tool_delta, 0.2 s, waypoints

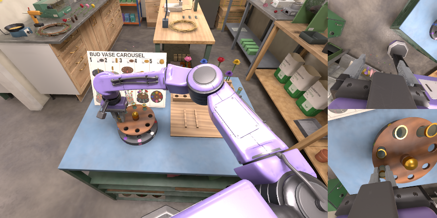R -204 532 395, -1 100 0, 100 1 -5, 19. L -543 193 49, 0 100 0, 92 0 38, 94. Base. Head -23 50. Camera 636, 0 76 65, 100 0 0

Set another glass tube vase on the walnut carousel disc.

R500500500500500500515 L500500500
